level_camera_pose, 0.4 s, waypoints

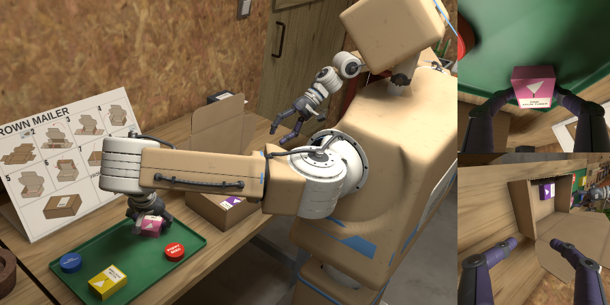R 209 646 1133, -62 68 -38, -57 -73 -37, 50, tips 0 -34 146, 0 33 147. L -145 779 843, 6 91 41, -99 0 13, 47, tips 0 33 146, 0 -31 146. Base. Camera 1603, 4 54 84, 100 -8 0
R552662533438568462443427463050t500500500i500500500 L464695461506591541401500513047t500500500i500500500 B500500500

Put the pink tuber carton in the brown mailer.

Ri500501500 L466685461507591541401500516032t500490498i500514497
